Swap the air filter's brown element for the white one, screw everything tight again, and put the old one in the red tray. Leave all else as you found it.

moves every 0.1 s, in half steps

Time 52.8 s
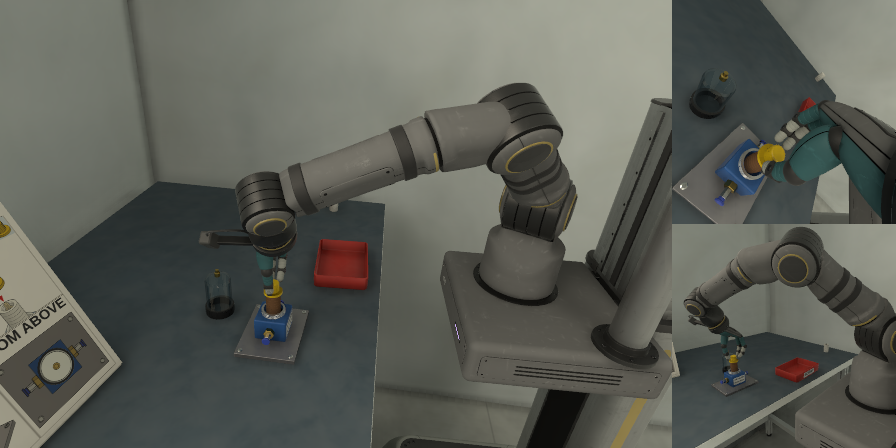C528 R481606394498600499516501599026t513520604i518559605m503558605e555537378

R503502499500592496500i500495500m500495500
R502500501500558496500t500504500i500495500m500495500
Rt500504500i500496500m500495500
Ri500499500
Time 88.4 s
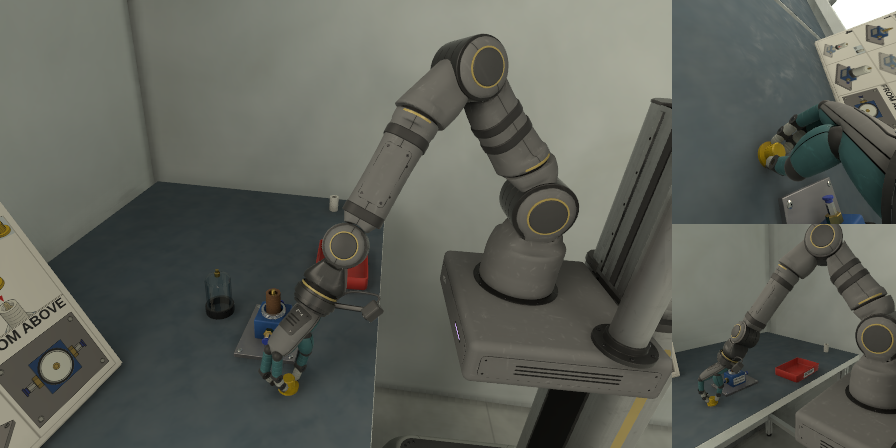C528 R491629365500600500422500438012t512526604i519552606m503551605e551524416

Rt500499500i500501500m500502500
R502492501500496500500t500499500i500502500m500503500
R500482500499494502500t500498500i500502500m500503500
R497462501494492506500t500493500i500508500m500508500
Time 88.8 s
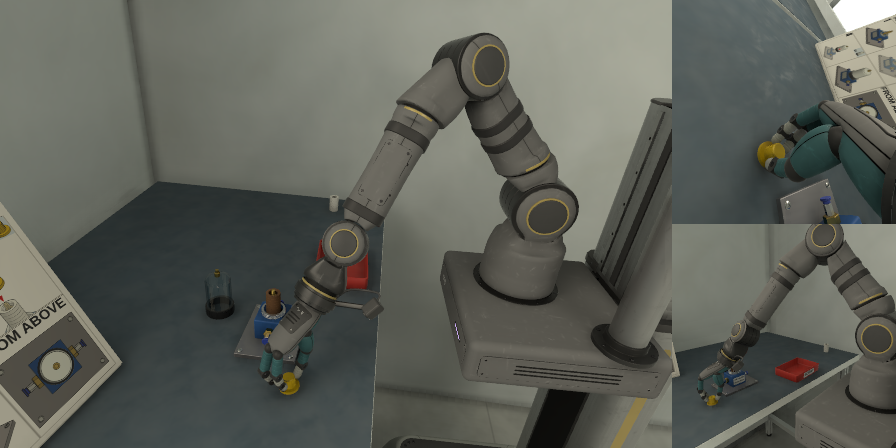C528 R491627365500600500423500437017t511524604i520554606m503554605e552523416

R495442502489498512500t501498500i499502500m500502500
R487418502476510523500t501494500i499506500m500506500
R481396501465526533500t501491500i499509500m500509500
R476378502450544543500
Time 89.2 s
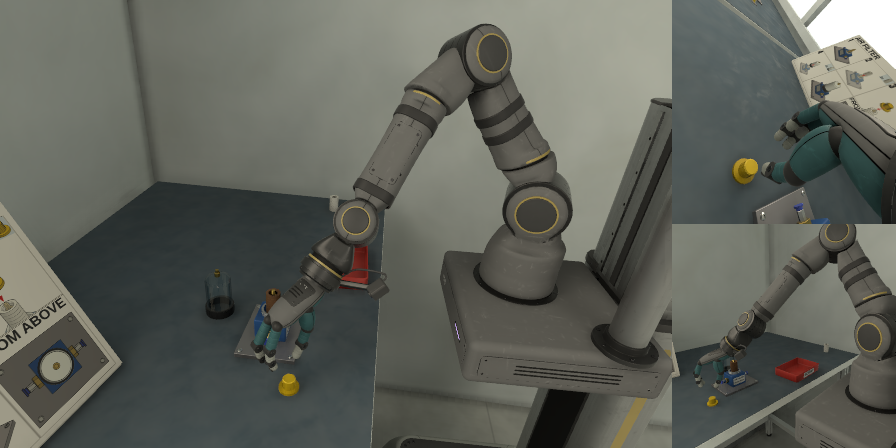C528 R489615365487598488420483443033t512516605i519562606m503562605e555521426

R472364500440560549500i499506500m500507500e530510602
R475356500433570549500e527508575
R479352500430576543500e522502542
R487356507426578534500
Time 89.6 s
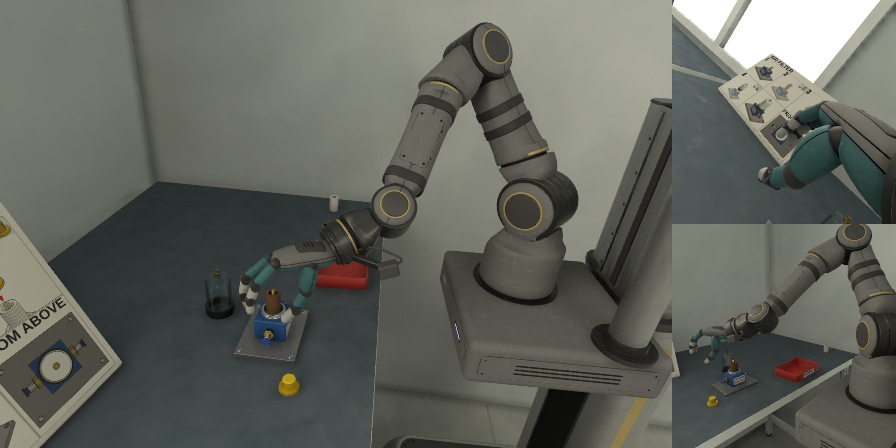C528 R484593364456584467415450486042t512512604i518566606m503567605e560522438

R490366517424578524500
R488390541424580517500
R487418564424582508500
R490462584427584503500
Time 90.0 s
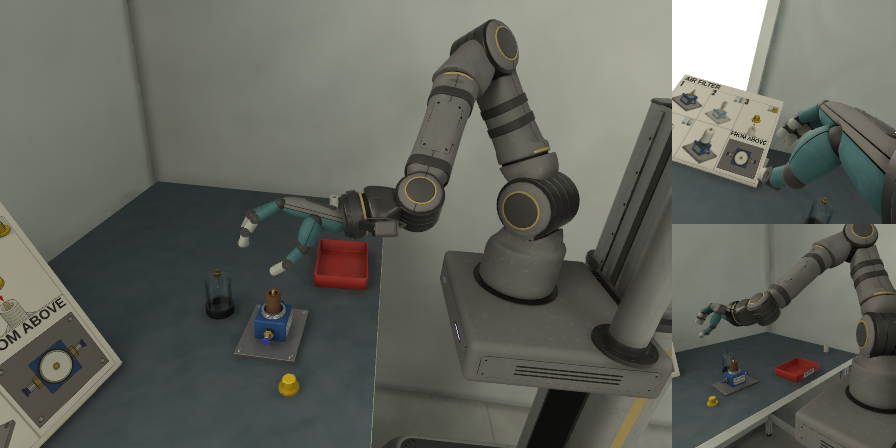C528 R481576370434564460425449542042t512512604i518566606m503567605e563520439

R497504595430584497500e469518503
R512548589438584492500e448528494
R528582580443582491500e433538485
R542608568450580488500e418548474
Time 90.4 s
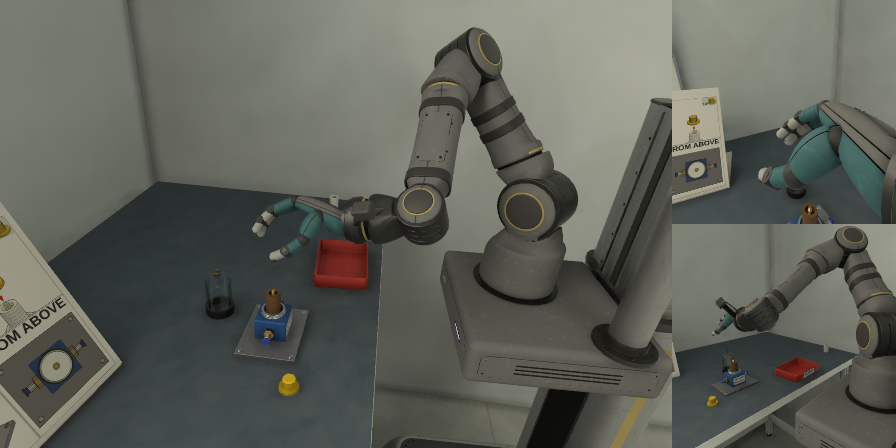C528 R483582383421555472452473583042t512512604i518566606m503567605e557524439

R554622558456576489500e411560470
R557618550463570488500e422558467
R555608545469562489500e440544464
R544584536477548492500e460528468
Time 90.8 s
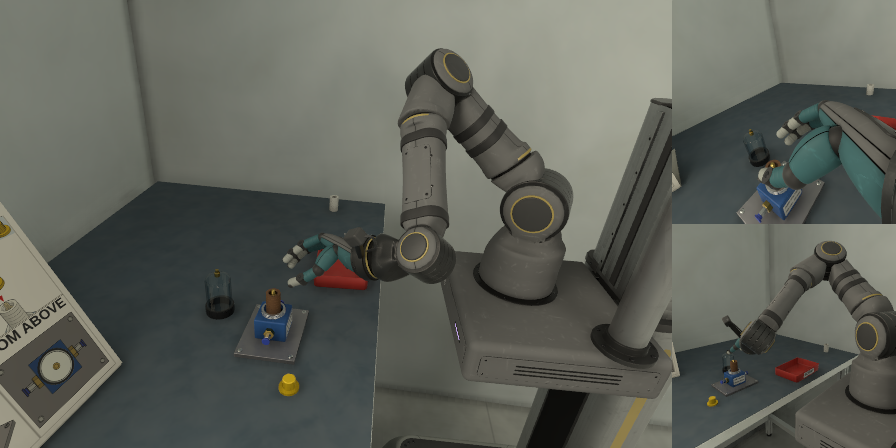C528 R491599392417555490484494599042t512512604i518566606m503567605e545532435

R533560528483536493500e477514471
R520536518e490504481
hold
hold
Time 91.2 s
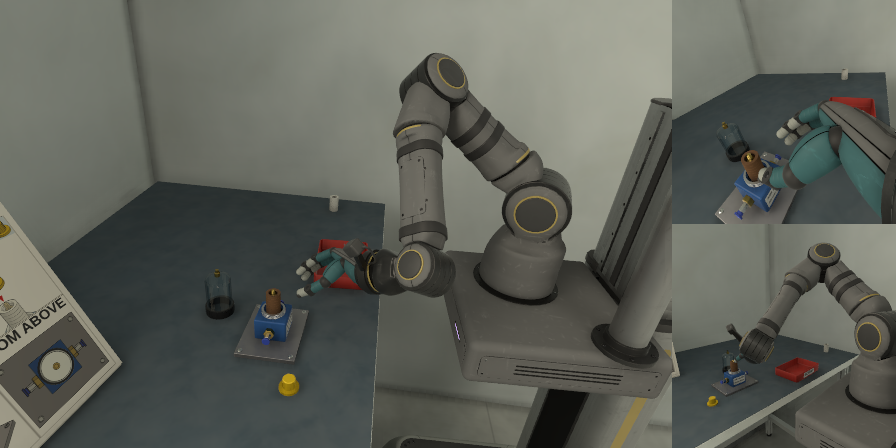C528 R494605395418557497496500600042t512512604i518566606m503567605e543533431

hold
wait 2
R495502502t500503500i500498500m500499500
R487506502t501507499i500495499m500498499
R477514501t500502500i500498500m500499500
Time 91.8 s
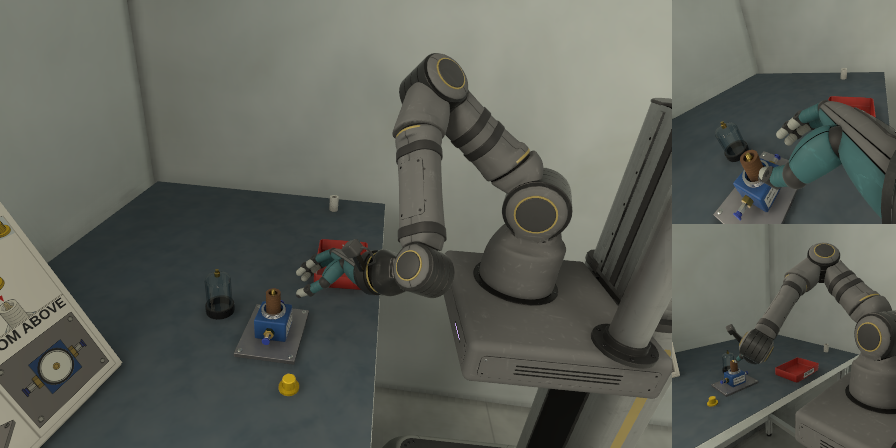C528 R493606395418557497496500600039t513514604i518564606m503566605e542534431

R468520500m500498500
R461528501i500502500
R456530500i500500499m500498500
R458530501i500499500
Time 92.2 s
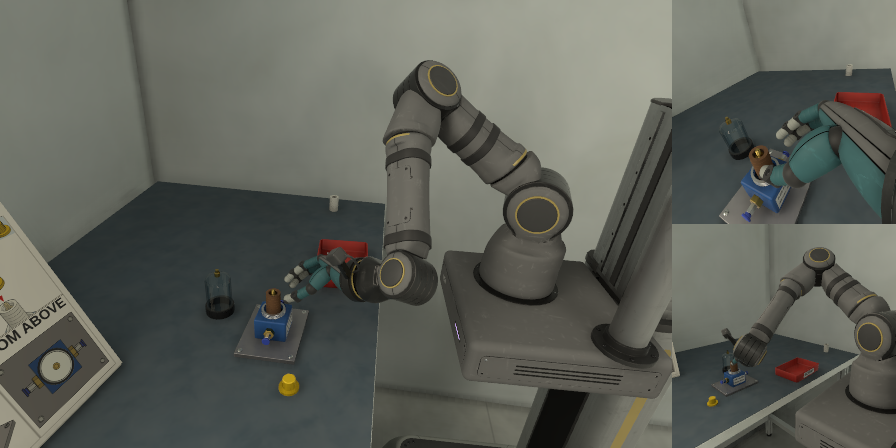C528 R488610394418557497496500600037t513515604i518564605m503564605e540537430

R463526500t500503500i500497500m500498500
R472518500t500508500i500492500m500492500
R484510500t500504500i500496500m500497500
R492504502t500505499i500497499
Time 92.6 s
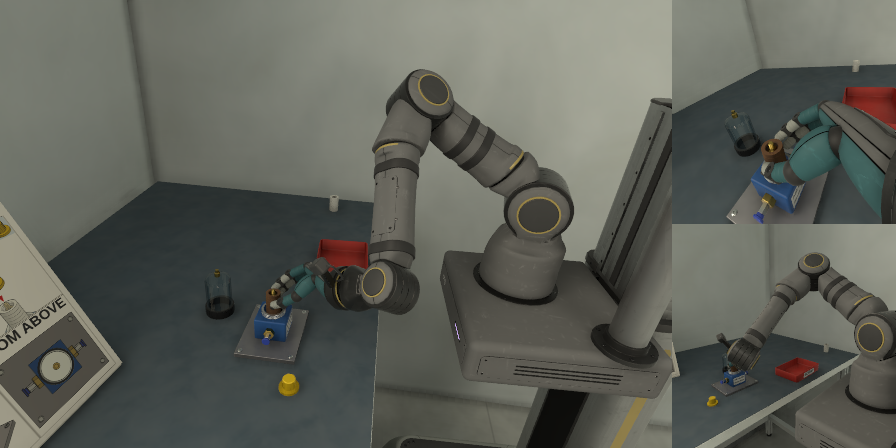C528 R483613394418557497496500600027t513520605i518558605m503559605e537540429

Rt500501500i500499500m500498500
Rt500504500i500496500m500495500
Ri500497500
Rt500504500i500496500m500495500
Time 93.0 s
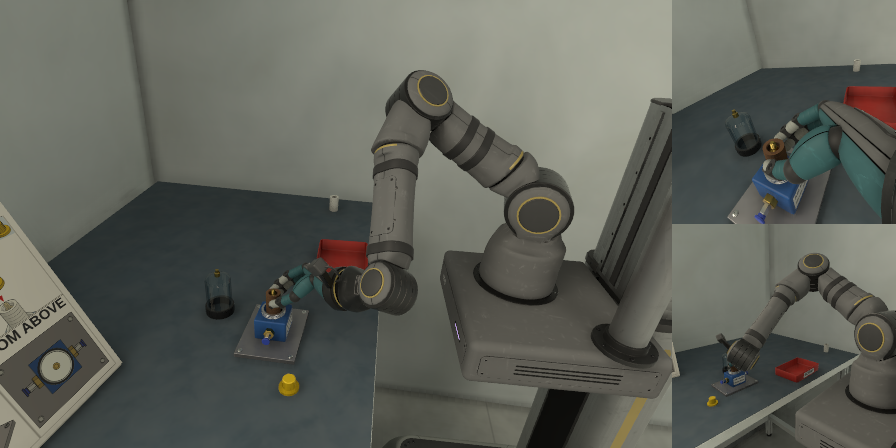C528 R483613394418557497496500600021t513522604i518556605m503556605e537540429

Rt500502500i500499500m500500499
Rt500506498i500497499m500500499
Rt501510497i500495498m500499499
Rm500498499
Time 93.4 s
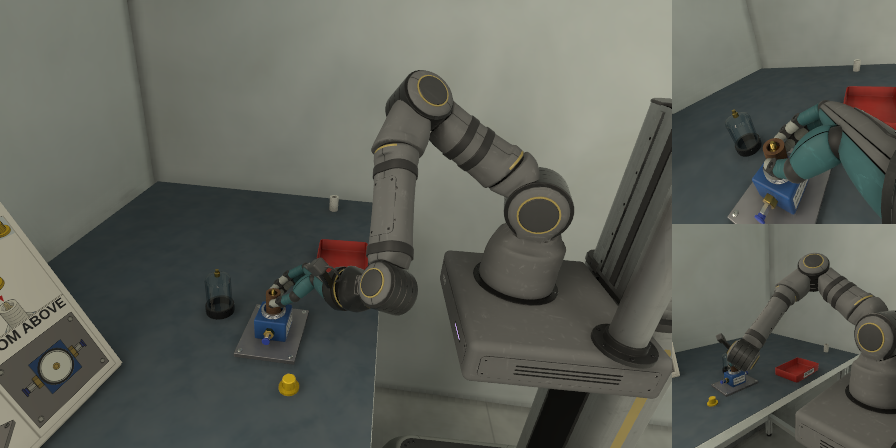C528 R483613394418557497496500600020t513523604i518556605m503556605e537540429

R499494502t501509498i500493499m500496500
R499486502m500496499
R499470502
R499456502e519478511
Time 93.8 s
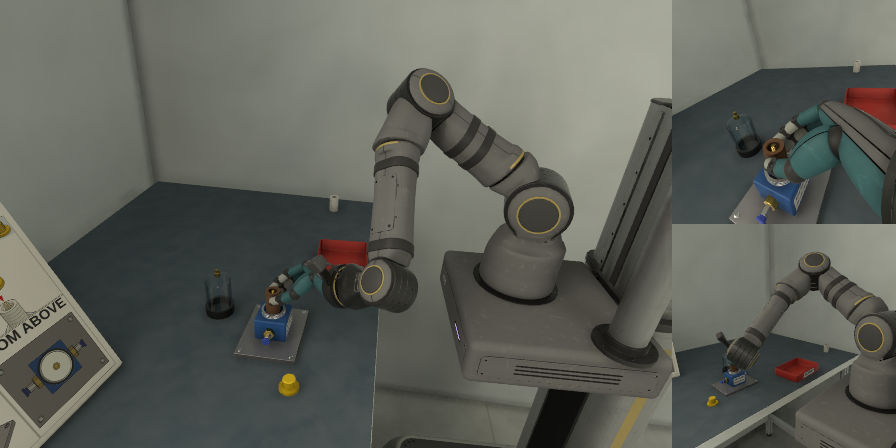C528 R483612394418557497496500600018t513524604i518555605m503555605e538539429

R499440502i499494498m500498499e526470515
R499428502
R498412508500502500500
R498398512500504500500
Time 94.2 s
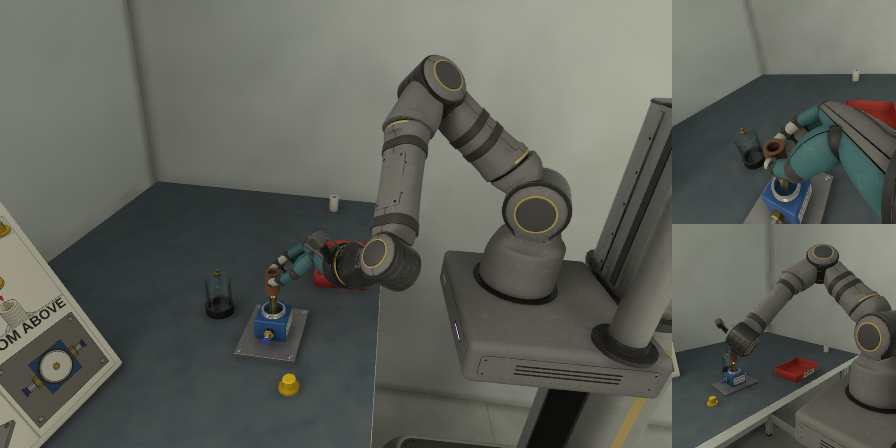C528 R482601395418557497496500600018t513524604i518555605m503555605e543533431

R495384520500506500500e566446521
R492376530501506498500e571448524
R490384547501508498500e572456531
R484398565501508498500e570464535
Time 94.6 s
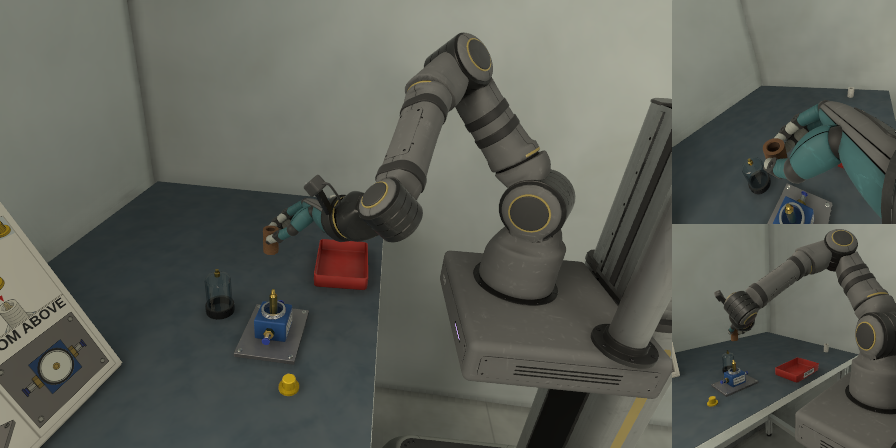C528 R482586398418558499499500600018t513524604i517555605m503555605e553525435

R479426589501508498500e563476543
R474450612500510500500e557488550
R470478626500510500500
R467498631500510500500
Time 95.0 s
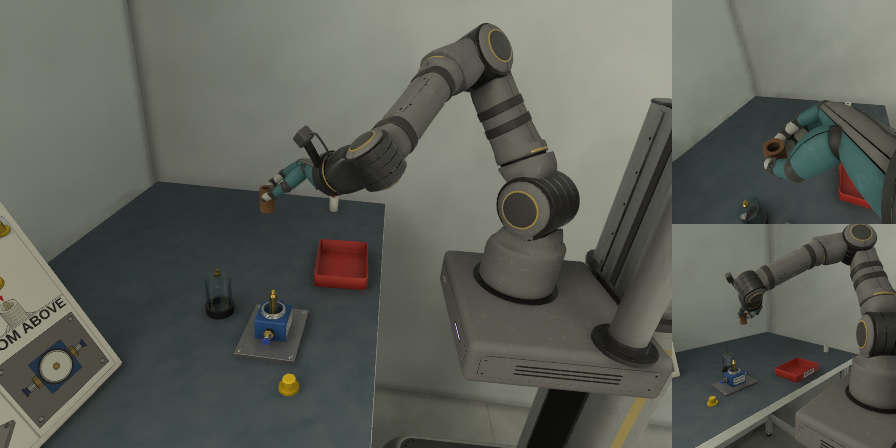C528 R478574414419559504505500600018t513524604i517555605m503555605e563522443

R472526619499508497500
R476552604499508497500
R483584575501508498500e475530527
R487612552501510498500e451542521
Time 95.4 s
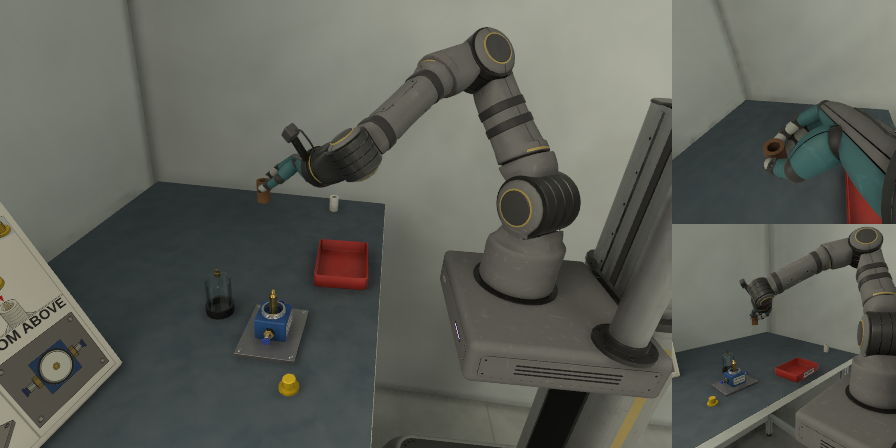C528 R474580431420560507509500600018t513524604i517555605m503555605e565524449

R490632534501510498500e433556517
R493644524499510497500e423566514
R496646519499508497500e422572511
R498644515499508497500e426578509
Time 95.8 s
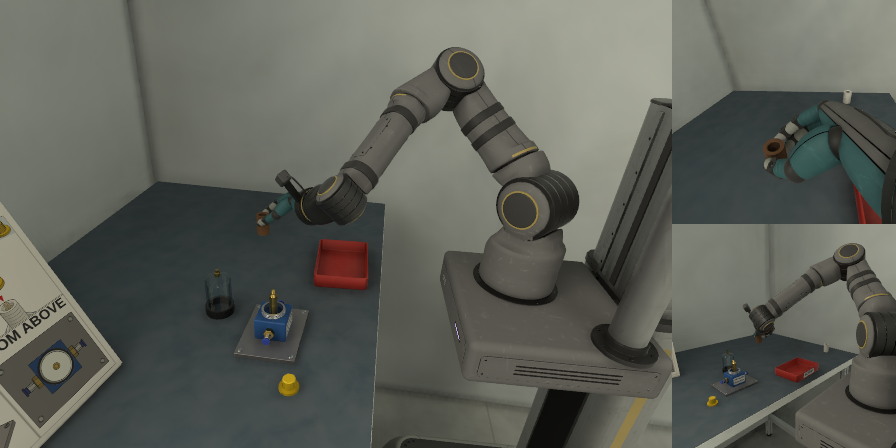C528 R472601436421560511515500599018t513524604i517555605m503555605e553534451

R498630512e435576505
R500614509501504498500e446570502
R501588507
R500566504500502500500
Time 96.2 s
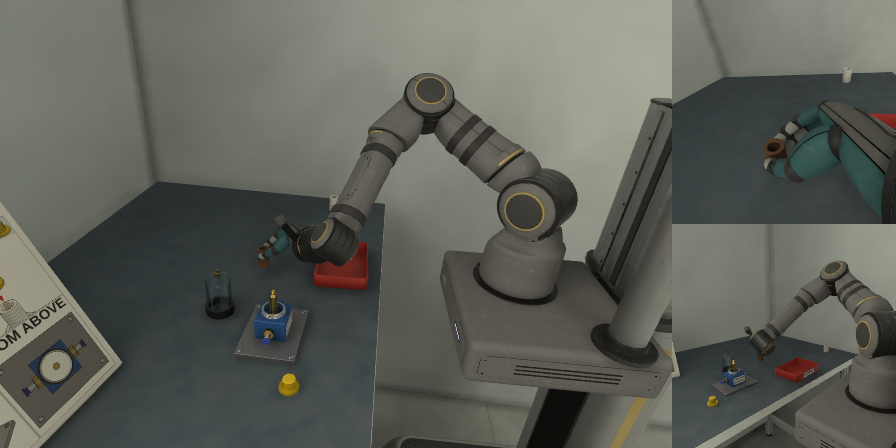C528 R472620438422561514517500599018t513524604i517555605m503555605e544545452

R501542503
hold
R500510500
hold
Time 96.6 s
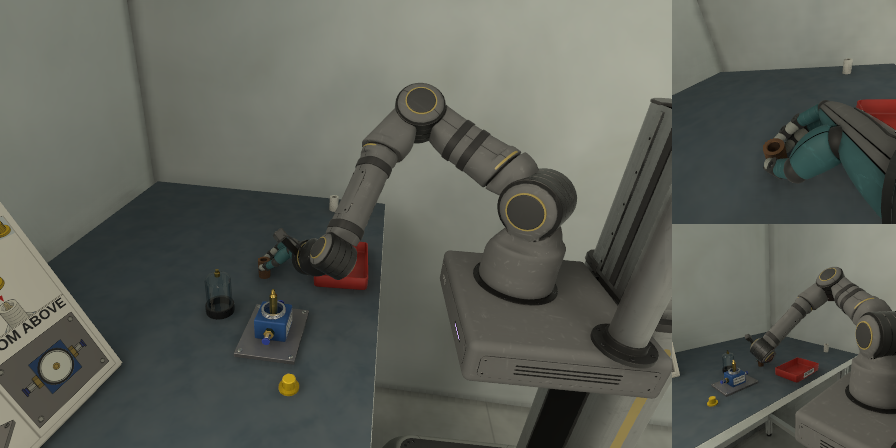C528 R472625438422561514518500598018t513524604i517555605m503555605e542548451

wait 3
Rt500507499i500495499
Rt500502500i500498500m500499500
Rt500499500i500501500m500501500
Rt500499500i500501500m500502500
R502494501t500498500i500502500m500502500
R504484500t500498500i500503500m500503500
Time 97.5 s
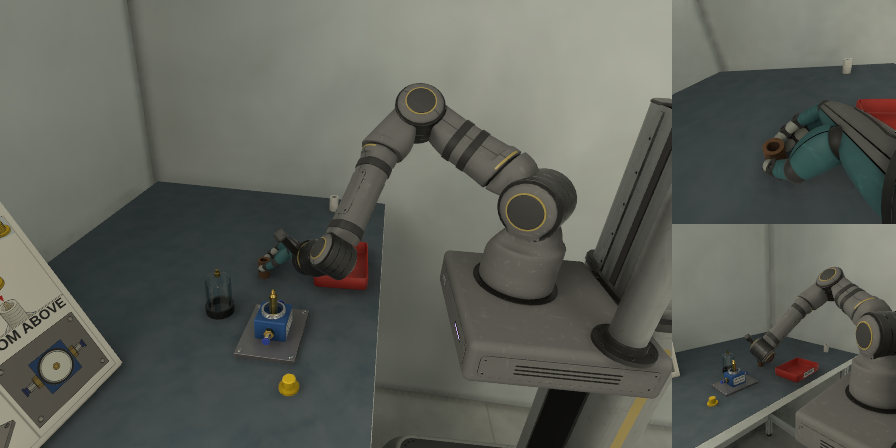C528 R472625438422561514518500598022t513522605i518557605m503556605e542548451

R511466501t500494500i500506500m500506500
R514448503500502500500t500491500i500509500m500509500
R521426512500506500500
R526410524502512501500m500505501e552442506
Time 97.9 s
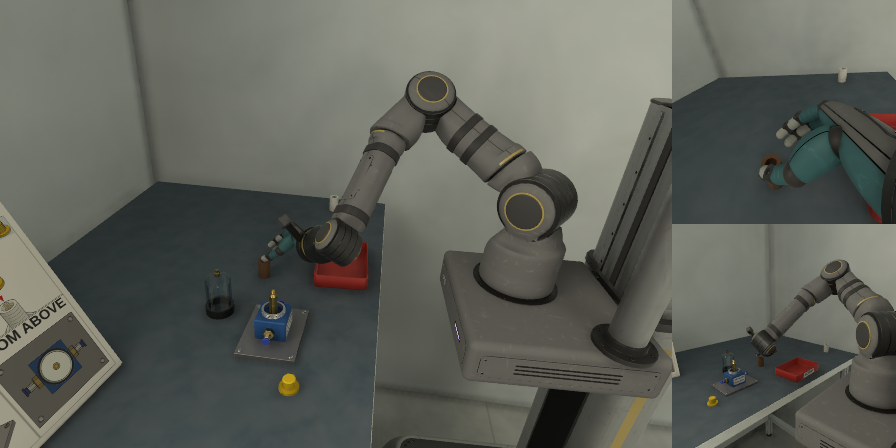C528 R474617439422561515519500598039t513514605i518565605m503565605e546543452

R534402542502518501500e563438510
R541404562501524503500
R548420582501528503500t500499500
R554440599502530504500
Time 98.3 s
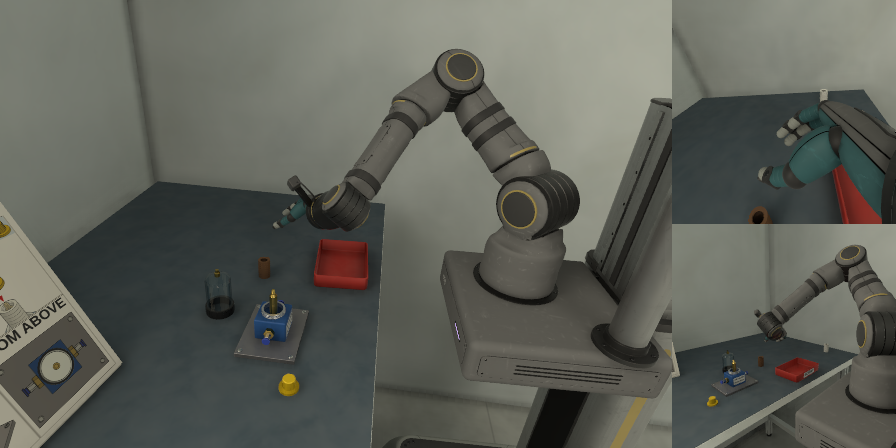C528 R481603449424560525531500595041t513512605i518566605m503566606e556533454

R562464613502532504500e572466515
R567480625503532502500e568474518
R569492631502532504500e564482520
R571498634503532502500e559486517
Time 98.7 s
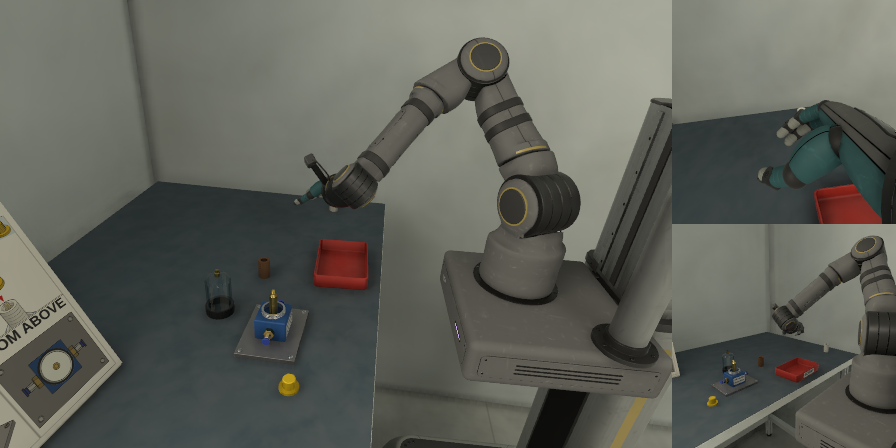C528 R491599468428558538547500588042t513512605i518566605m503566606e567528456

R571500634502532504500e556490515
R572502633502532504500e552494513
R570508629502534504500e543500517
R568518623502534504500e530512524
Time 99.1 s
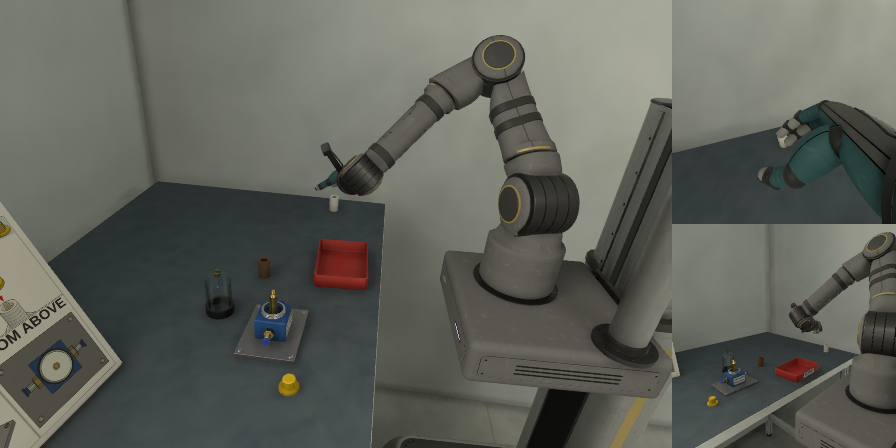C528 R502600489435556551561500579042t513512605i518566605m503566606e576527459

R560540614502534501500e513528535
R553560601502532501500e496544544
R543578582502528501500e481558549
R534584563503526502500e475564548
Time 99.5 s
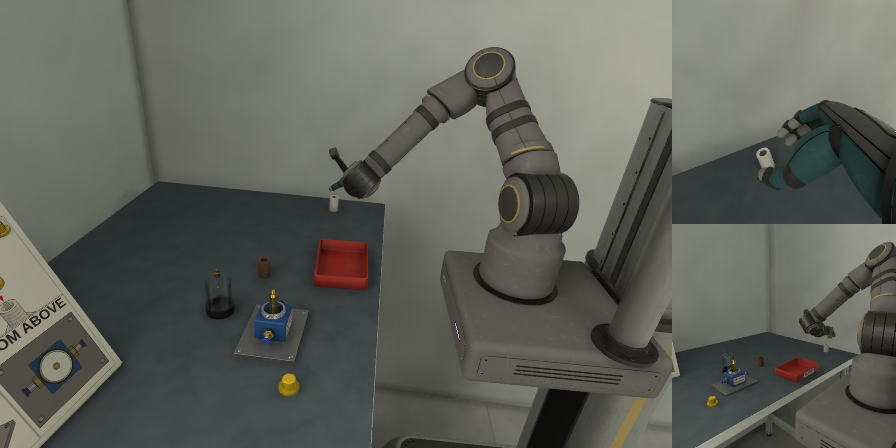C528 R510609505444555561574500568042t513512605i518566605m503566606e577532465

R524574543502520501500
R516558529502514501500
R509534517
R505518507
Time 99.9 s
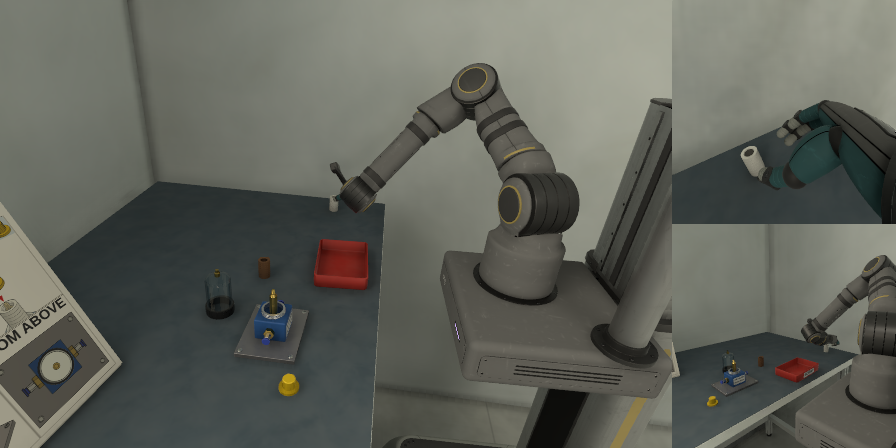C528 R513618510448554566579500562042t513512605i518566605m503566606e573540470

R501506503500502500500
hold
hold
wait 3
R499500497
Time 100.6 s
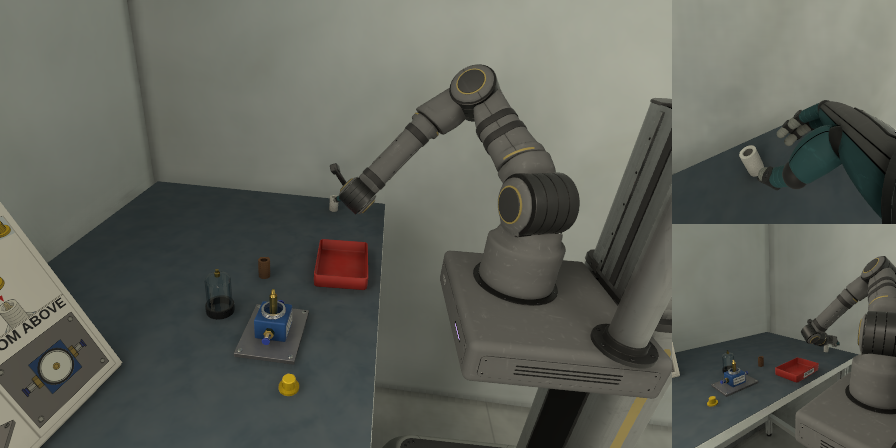C528 R513618510448554566579500561042t513512605i518566605m503566606e573541470

hold
hold
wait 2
R498500503
R497502510t500501500m500499500
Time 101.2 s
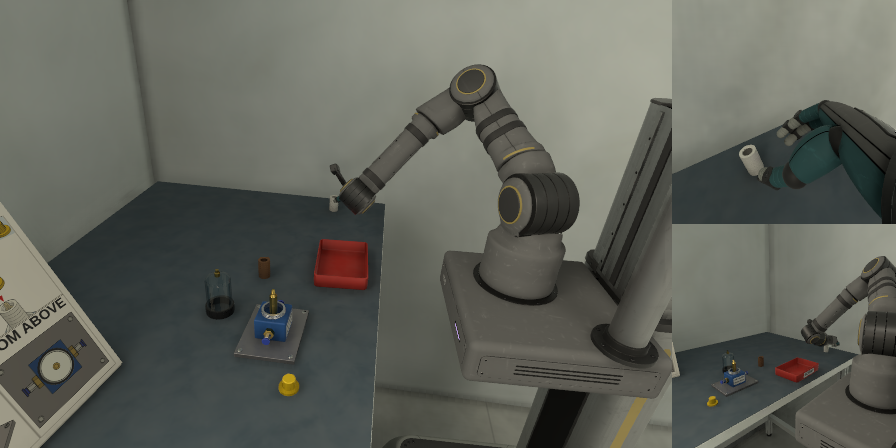C528 R513618510448554566579500561042t513512605i518566605m503566606e573541470

R493508521t500505499i500497499m500498499
R487516532t500502500i500498500
R481524542502500501500t500504500i500497500m500498500
R473528547t500500501i500499500
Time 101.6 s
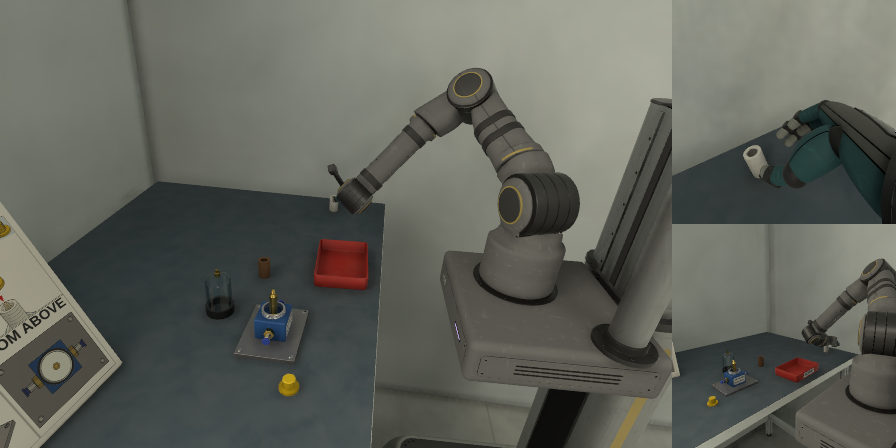C528 R512620514449554567579500561037t513515604i518564605m503564605e572543471

R473530544t500504500i500498500
R474526538t500502500i500498500m500498500
R481520526t500505500i500492500m500492500
R486514517t500505500i500490500m500495500
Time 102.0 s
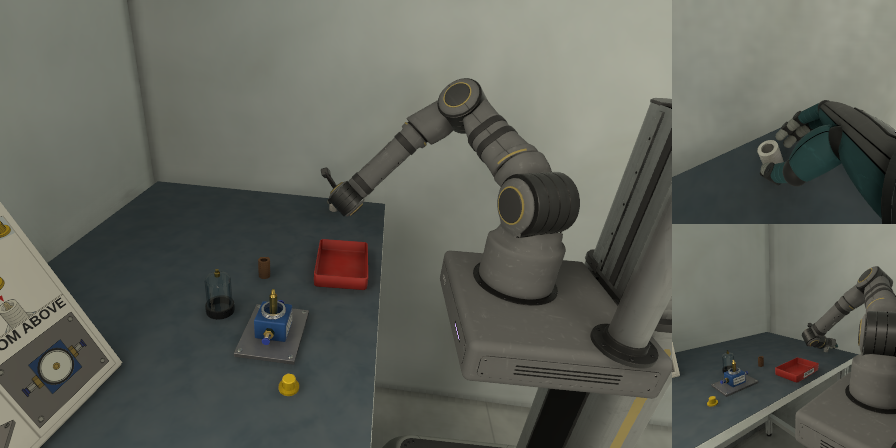C528 R508625520448554567579500561031t513518605i518561605m503562605e568548473

Ri500495500m500495500
Rt500505500i500496500m500495500
Rt500501500i500499500m500499500
Rt500504499i500496499m500499499
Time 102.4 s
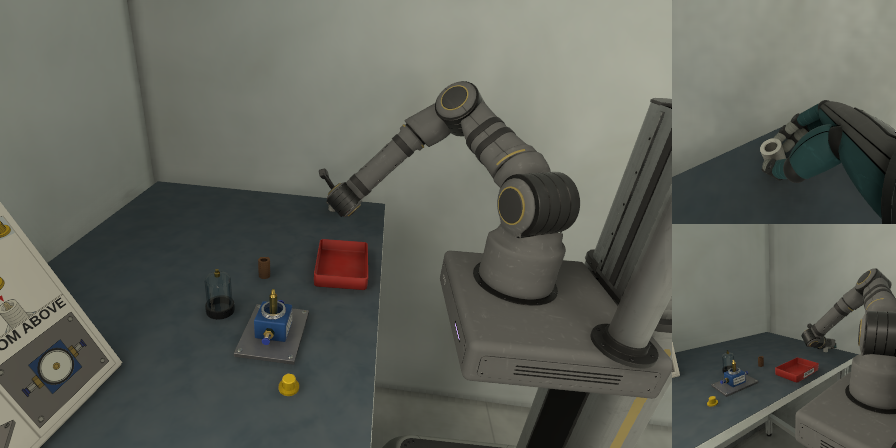C528 R507625522448553567579500561021t513522605i518555606m503555606e568550473

Rt500508498i500494498m500499499
Rt500510497i500492498
hold
Rt501510497i499492498m500497499
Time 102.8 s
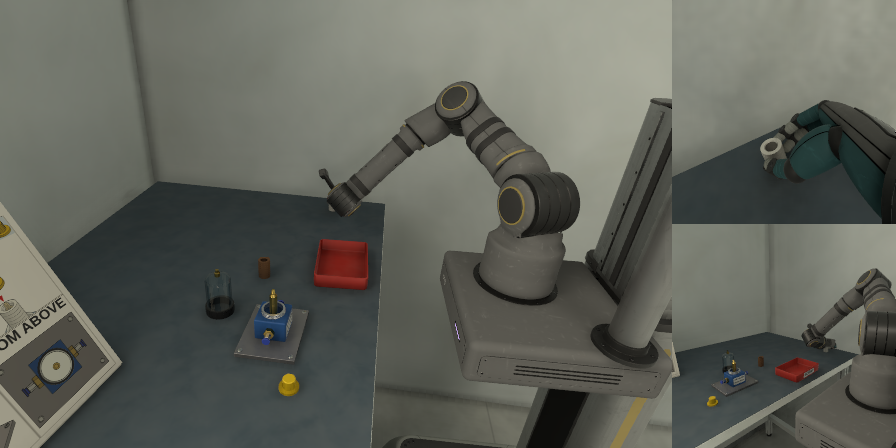C528 R507626522448553567579500561018t513524604i518555605m503555605e568550473

R500498500t501509498i499491498
R500492500i499490497
R498480499500498500500
R498460492500496500500e517472494
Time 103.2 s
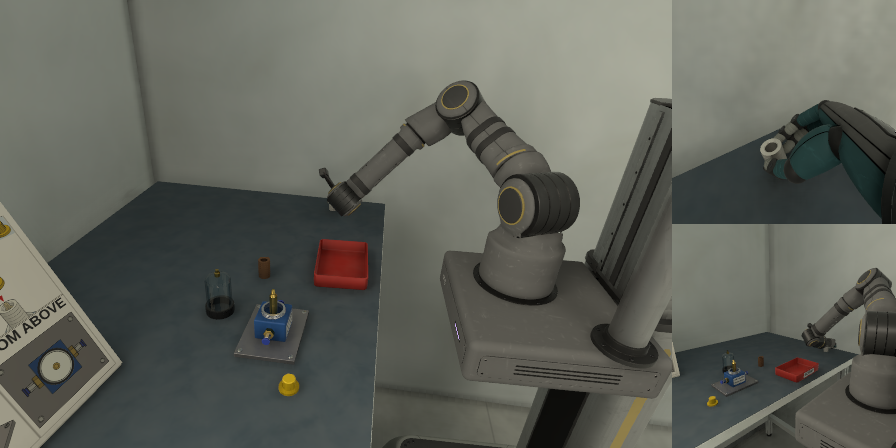C528 R507625522448554567579500561018t512523604i518554605m503554604e568549473

R497436485500494500500e526456487
R495408472500488500500e535434474
R492388461498484499500e544416458
R492372449498478499500e550404443
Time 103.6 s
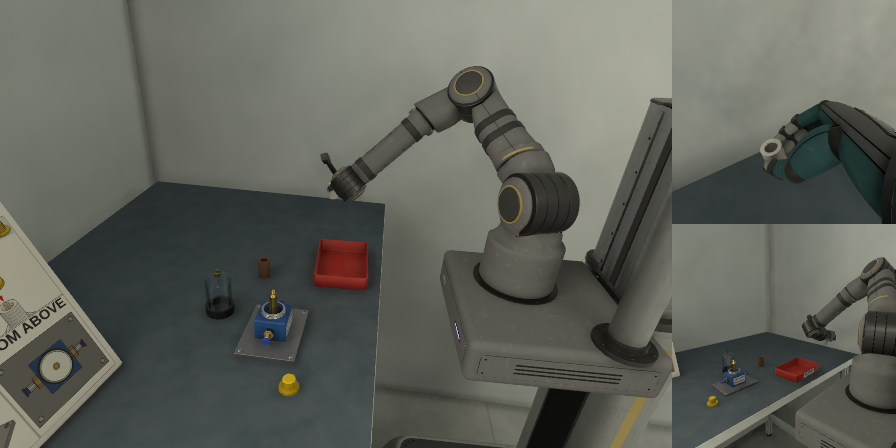C528 R506613518444554564575500566018t512523604i518554605m503553604e573540470

R491366440499476497500e555402430
R488374427501474498500t502511497i499492498m501499500
R484390415501472498500
R480418397501472498500
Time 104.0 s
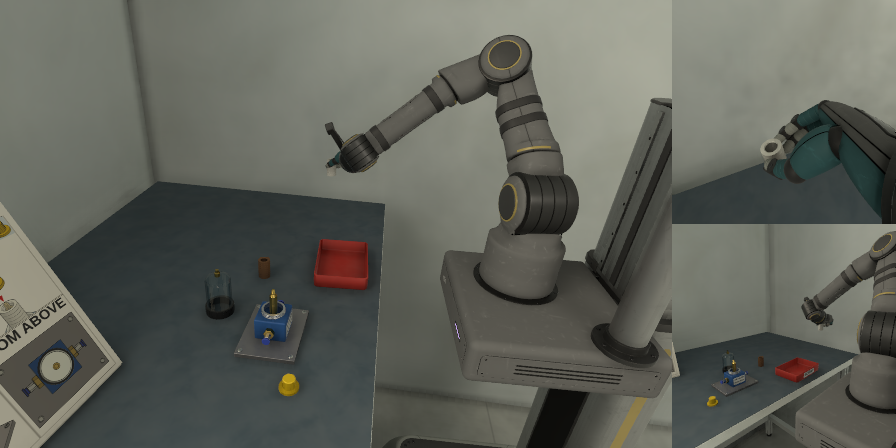C528 R504593507437554555566500575018t512523604i518554605m504554604e581525458

R477444382499472497500e521446422
R472470367499472497500e510460434
R468486358499472497500e497472448
R464494353499472497500e487482458
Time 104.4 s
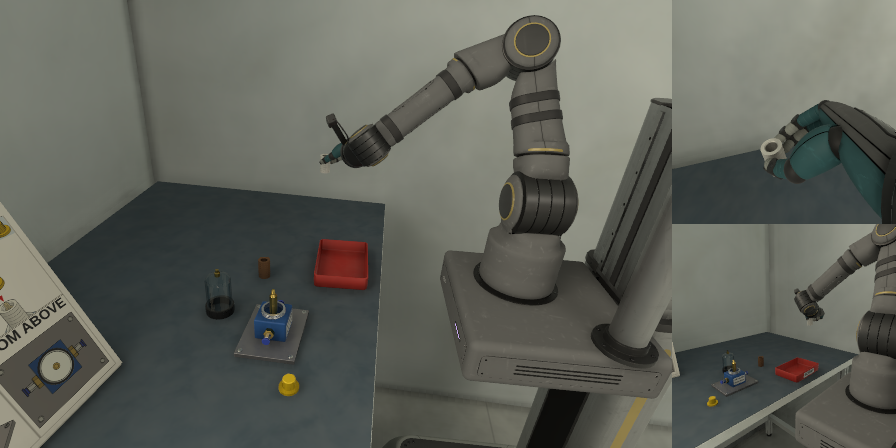C528 R500586487430555545554499584018t512524604i517554606m504554605e584517447

R460498351498472499500t503509498i500491497e479488468
R458500350498472499500e473494475
R458500350498474499500e465498480
R463500350498474499500e462500481
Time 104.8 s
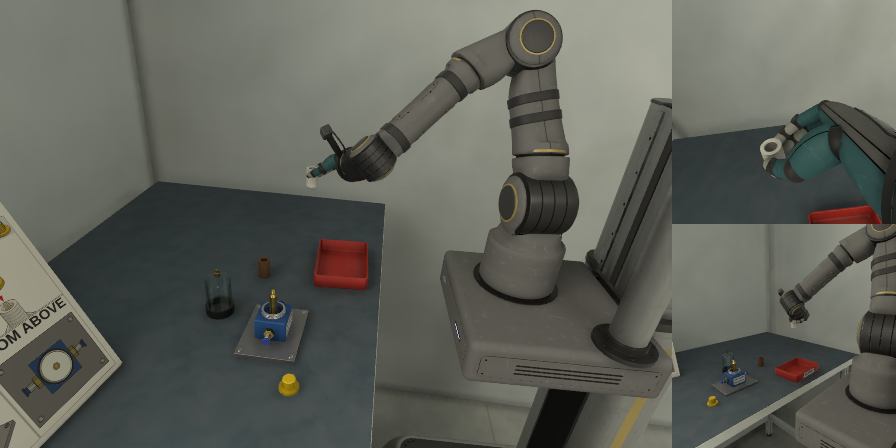C528 R494585464424555534541499591018t514523604i518554605m504553605e580516442

R468500349499472497500e459502479
R475500348499472497500e460502477
R481500347499472497500e456502475
R481500347498472499500e452506475
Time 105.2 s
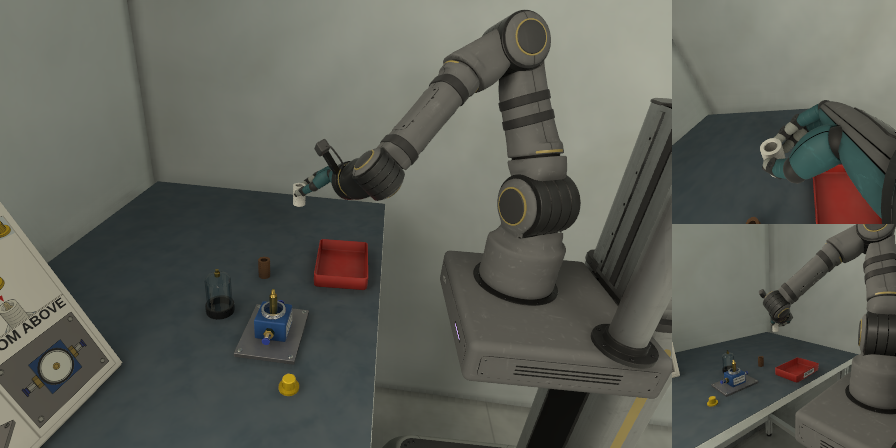C528 R489585439421556523527499596018t514523604i518554605m504553604e573516439

R481502347498470499500e444510473
R479512350498470499500e432520473
R476524355498472499500e419528473
R475542364499472497500e409540469
